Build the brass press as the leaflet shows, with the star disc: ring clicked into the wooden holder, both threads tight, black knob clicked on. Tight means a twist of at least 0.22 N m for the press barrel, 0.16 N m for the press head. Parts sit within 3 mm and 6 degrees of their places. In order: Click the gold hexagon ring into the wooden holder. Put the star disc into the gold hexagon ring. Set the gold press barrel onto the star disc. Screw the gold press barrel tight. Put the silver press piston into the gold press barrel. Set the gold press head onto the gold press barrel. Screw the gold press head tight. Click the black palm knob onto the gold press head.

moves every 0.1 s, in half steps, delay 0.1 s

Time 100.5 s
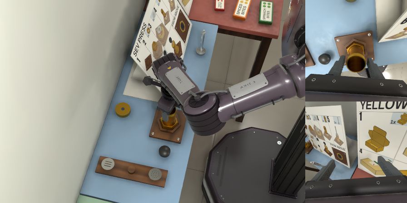C558 R546826604435565460468525591110e643733593 L518853453500600501539499592056e536747390

L502500498500396498500
L502498498500398498500
L502498498500398500500
L502500498500396500500
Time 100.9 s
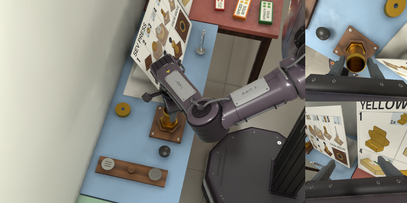C558 R546826604435565460468525591110e643733593 L518853453500600501463499593056e539752388

L502500498500398498500
L502498498500398498500e508518504
L502498498498396498500
L502500498498396500500
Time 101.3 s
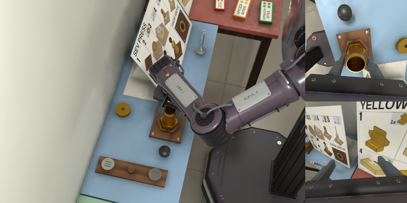C558 R546826604435565460468525591110e643733593 L518853453501600501408500539056e542757387

L502500498500398500500
L502500498500420500500
L502498498500462500500
L502498500
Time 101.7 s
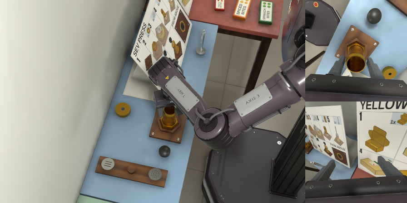C558 R546826604435565460468525591110e643733593 L518853453500600501403500475056e545762387

hold
L502500498500500500494
hold
hold
L502498496500500500494
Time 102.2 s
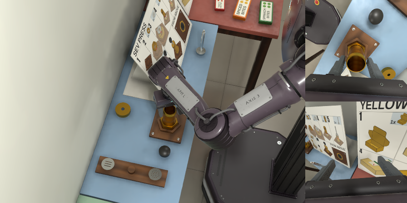C558 R546826604435565460468525591110e643733593 L518853453500600501403500474051e545762387

hold
L502498498500500500494
hold
hold
L502498498502524500500
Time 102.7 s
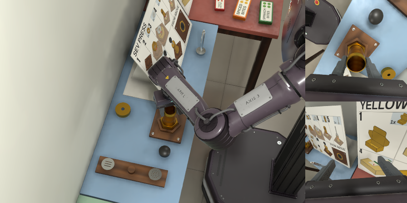C558 R546826604435565460468525591110e643733593 L518853453500600501403500474046e545762387

L502498498502566500500
L502498498500594500500
L500498498500602502500e482474508
L500500498500602502500
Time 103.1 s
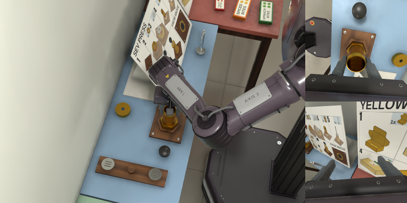C558 R546826604435565460468525591110e643733593 L519853453501600501403500526046e543760387

L500500498500602502500
L500500498502604502500
L500500498502604502500
L500500498502602502500
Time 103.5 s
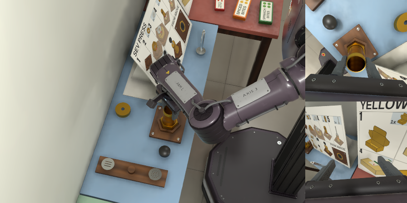C558 R546826604435565460468525591110e643733593 L519853453501600501450500587046e540754388

L500500498502602502500e486474508
L500500498502604502500
L498500500504604502500
L500500500504602502500
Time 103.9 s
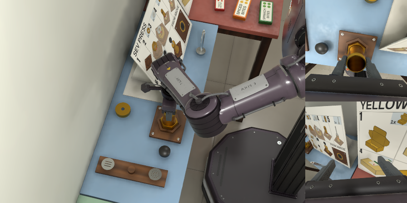C558 R546826604435565460468525591110e643733593 L519853453501600500526500596046e537749390

L500500500504602502500
L500500500502604502500
L500500500502604500500e486470518
L500500500502602500500
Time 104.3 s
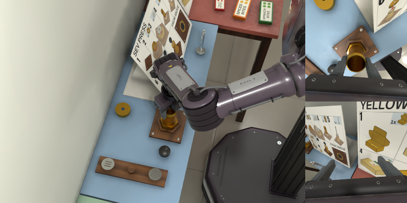C558 R546826603435565460468525591110e643733593 L519853453500600500587500550046e535744392

L500500500502602500500
L500500500502604500500
L500500500502604502500
L502500500502580502500
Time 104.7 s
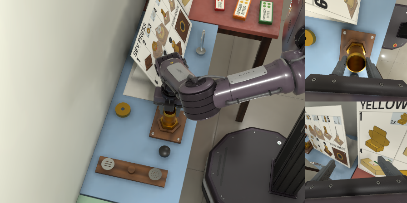C558 R546826604435565460468525591110e643733593 L518853453501600501596500474046e532738395

L502500500502538500500
hold
hold
L502498500500498500510
hold
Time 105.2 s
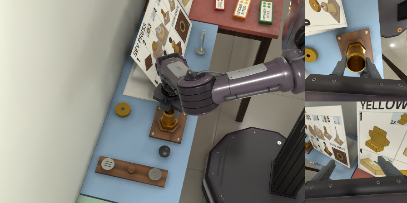C558 R546826604435565460468525591110e643733593 L518853453501600501586500449046e531735397

hold
hold
L502500498500500500500
hold
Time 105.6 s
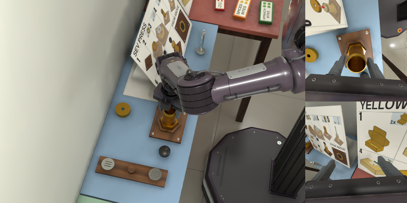C558 R546826604435565460468525591110e643733593 L518853454501600501586500449056e531735398

L502500496500492500500
L502500496500456500500
L502498496500418500500
L502498498500400500500
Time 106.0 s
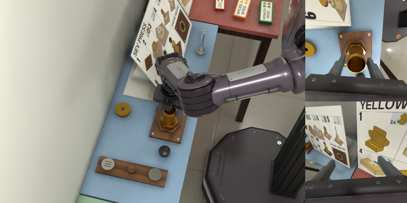C558 R546826604435565460468525591110e643733593 L518853453501600501595500470056e532736397

L502500498500396500500
L502500498500396498500
L502498498500398498500
L502498498500398500500e508522494
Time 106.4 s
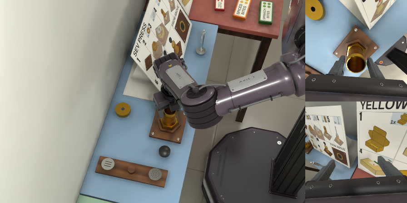C558 R546826604435565460468525591110e643733593 L518853453501600501589499547056e534743392

L500500498500398500500
L500500498500398500500
L502500498500396498500
L502498496500396498500
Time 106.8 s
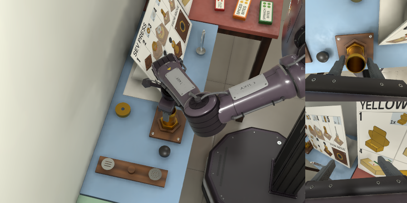C558 R546826604435565460468525591110e643733593 L518853453500600501530499595056e537748390

L502498496498396498500
L502500498498398500500
L502500500500398500500
L502500498500398500500e510518500
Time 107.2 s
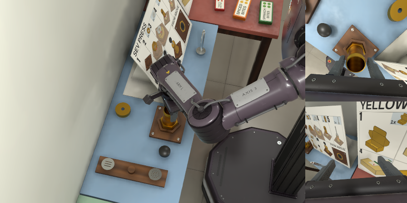C558 R546826604435565460468525591110e643733593 L518853453500600501454499589056e540754388

L502498498500398498500
L502498498500396498500
L502500498500396498500
L500500498500396500500
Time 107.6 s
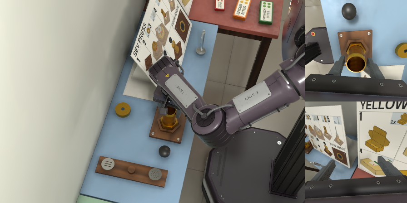C558 R546826604435565460468525591110e643733593 L518853453501600501404500530056e542758387

L502498498498404500500
L502498498500442500500
L502500498500480500500
hold
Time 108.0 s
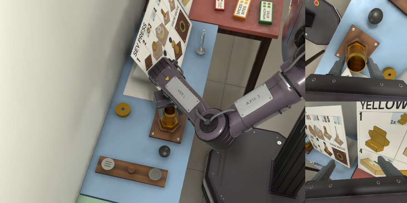C558 R546826604435565460468525591110e643733593 L518853453500600501403500475056e545762387

L502498498500500500494
hold
hold
hold
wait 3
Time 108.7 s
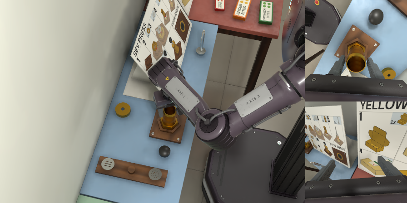C558 R546826604435565460468525591110e643733593 L518853453500600501403500474055e545762387

L502500498500500500494
hold
L502500498500500500494
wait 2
L502500498502508500500
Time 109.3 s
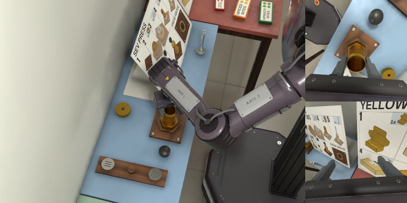C558 R546826604435565460468525591110e643733593 L518853453500600501403500474046e545762387

L502500498502544500500
L502500498500582500500e482478508
L500500498500600500500
L500500498500604502500
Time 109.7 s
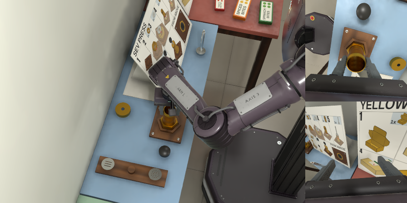C558 R546826604435565460468525591110e643733593 L518853453501600501401500516046e544760387

L500500498500604502500
L500500498502602502500
L500500498502602502500
L500500498502604502500
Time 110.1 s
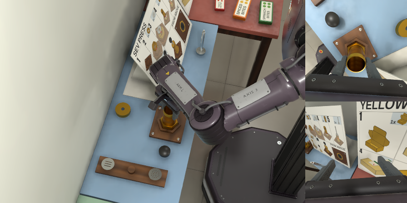C558 R546826604435565460468525591110e643733593 L519853453501600501442500581046e541755388

L500500498502604502500
L500500498502602502500e484472510
L500500500502602502500
L500500500504604502500
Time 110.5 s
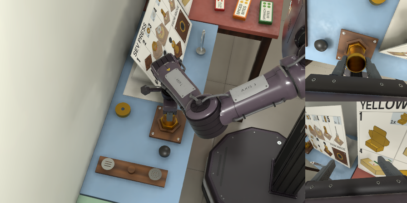C558 R546826604435565460468525591110e643733593 L519854453501600500516500599046e538750390

L500500500504604502500
L500500500502602502500
L500500500502602500500
L500500500502604500500
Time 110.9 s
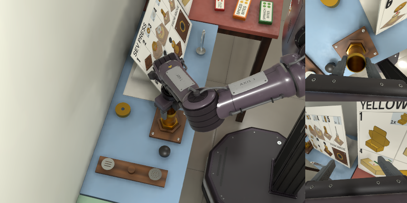C558 R546826604435565460468525591110e643733593 L519854453500600500581500558046e535745392

L500500500502604500500
L500500500502604500500e488470522
L500500500502602502500
L500500500502596502500
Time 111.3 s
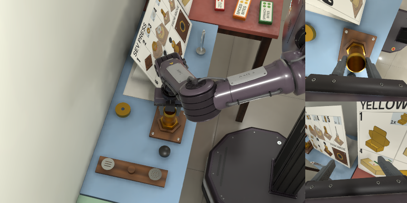C558 R546825604435565460468525591110e643733593 L518854453501600501599499483046e533739395

L500500500502560500500
L500500498500524500500
hold
hold
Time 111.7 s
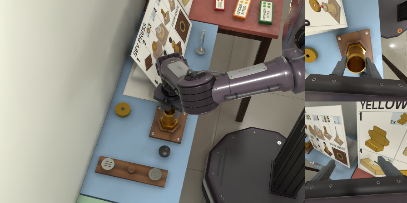C558 R546826604435565460468525591110e643733593 L519854453501600501586500449047e531735398

L500500498500510500500
L500500498500518500500
L500500498500514500500
hold
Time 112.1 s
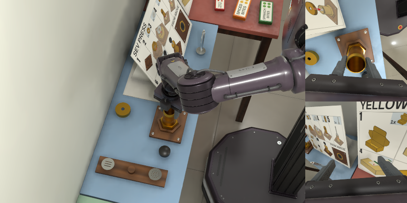C558 R546826604435565460468525591110e643733593 L519854453501600501582500443046e531735398

hold
L500500498500510500500
L500500498502518500500
L500500498502512500500
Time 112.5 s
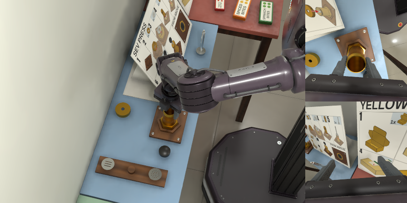C558 R546826604435565460468525591110e643733593 L519854453501600501578500438046e531734398

L500498498
hold
hold
L500498498500504502523
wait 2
L500498498500502502500
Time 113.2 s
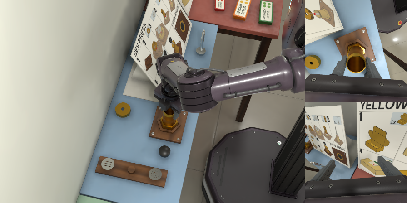C558 R546826604435565460468525591110e643733593 L519854453501600501577500436046e531734398

hold
hold
hold
hold
L502486498
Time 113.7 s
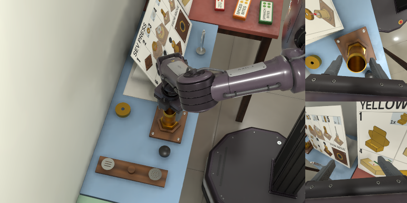C558 R546826604435565460468525591110e643733593 L518854453500600501576501435069e531734398

L502470500502498500500
L506454506504496500500
L512446518506492502496
L524452548514480504500
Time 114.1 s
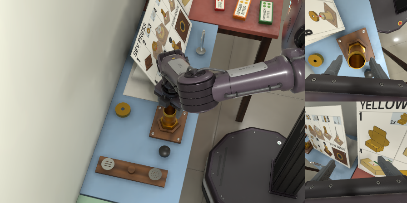C558 R546826604435565460468525591110e643733593 L519848454500600503577502436069e531730396

L536468580524468504494
L544484596528464502500
L546490602528466502496
L548492604530466500500
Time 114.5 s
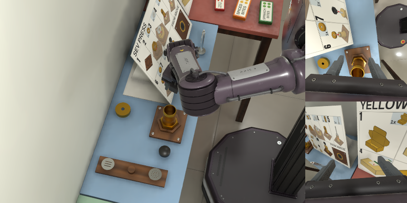C558 R546826604435565460468525591110e643733593 L525841470496598517588512455063e531732395

L548492604530466498497e502538532
L548492602530466498500e504542538
L548492604532466496497e506544536
L548490602534468494500e512550536
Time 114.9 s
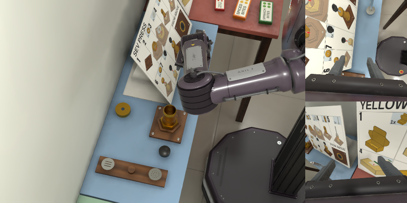C558 R546826604435565460468525591110e643733593 L536839493489593536597518482056e532740401

L546490602532470494496
L546490602532470490500
L546490600534470490500
L544490590532474490500
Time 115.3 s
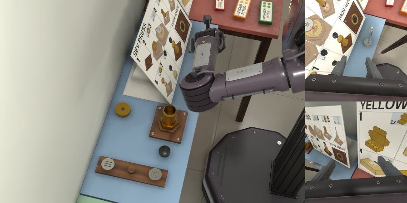C558 R546826604435565460468525591110e643733593 L546837516484583554599512510049e535751410

L538490578526480490497
L526492556520486492500
L516496534514490496500
L508498514
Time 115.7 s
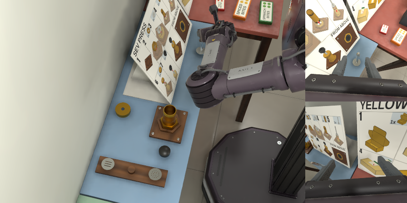C558 R546826604435565460468525591110e643733593 L554836534480572566596501528046e540760418

hold
hold
L500508502502500500495
L498518508
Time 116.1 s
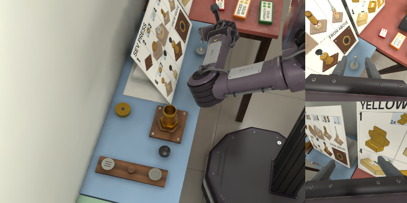C558 R546826604435565460468525591110e643733593 L555835536479571567595500530046e541762419

L496528512500502500494
L494534516
L494534516
L496530514500500502494
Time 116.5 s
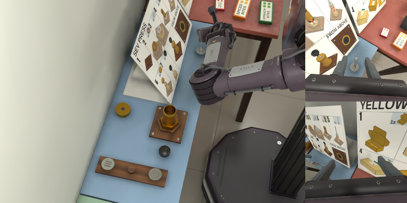C558 R546826604435565460468525591110e643733593 L553841539480570568596500529040e543764423

L498524510
L498518506
L500508504
hold
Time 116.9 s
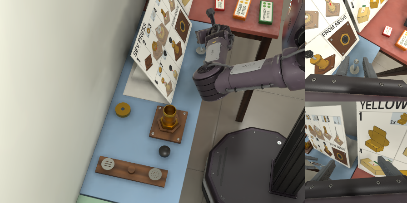C558 R546826604435565460468525591110e643733593 L552847542479570568596500529034e546766427

hold
L500498496500500500497
hold
L502498498
hold
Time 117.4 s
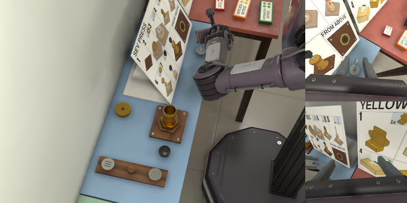C558 R546826604435565460468525591110e643733593 L552848542479571568596500529031e546766427

L502498498502500500469
hold
hold
hold
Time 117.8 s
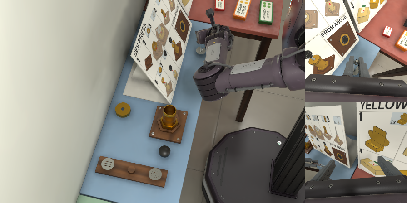C558 R546826604435565460468525591110e643733593 L552848543479570568596500529011e546766427

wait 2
L500486498500498500500
L500468496498496500500
L496444488498492498500
L492432472498488498500
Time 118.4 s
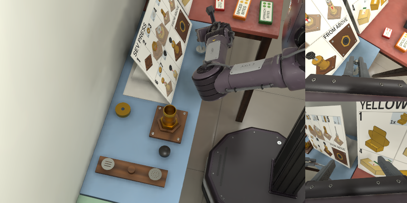C558 R546826604435565460468525591110e643733593 L552843542478571567595500531011e545765426

L482426450496478496500
L472430428494468496500
L468436416494464496500
L466444412496462496500
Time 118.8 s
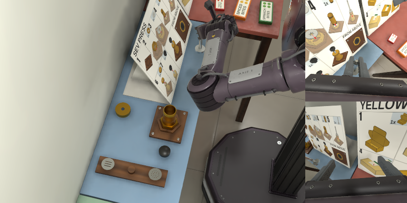C558 R546826604435565460468525591110e643733593 L547828530468574559588499548011e541762417

L464452408496460498500
L462460406496460498500
L460470402496460498500
L460478396498460500500e538534442
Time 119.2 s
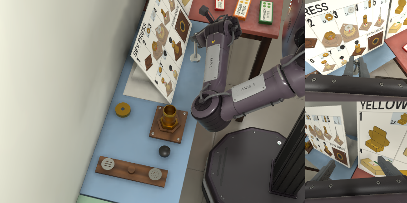C558 R546826604435565460468525591110e643733593 L539819510455577545570499571011e543765403

L460488394500460502500e538526438
L460494394500460504500
L460498394500462504500
L460500394500462504500
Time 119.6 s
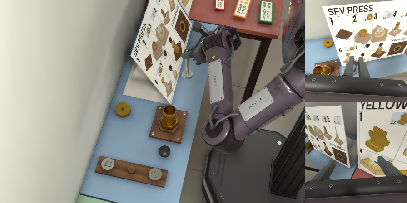C558 R546826604435565460468525591110e643733593 L529816488442576530546500589011e551770388

L462500394500462506500
L462498396502464506500
L464498402502466508500
L468498412502470508500
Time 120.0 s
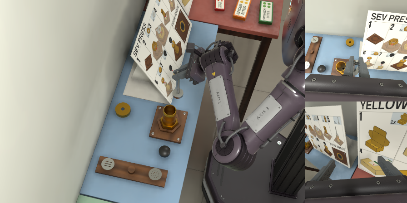C558 R546826604435565460468525591110e643733593 L520816465433573513520500598011e556767374

L478500434502478506500
L486498458502486504500
L496498480
L500500492500498500500
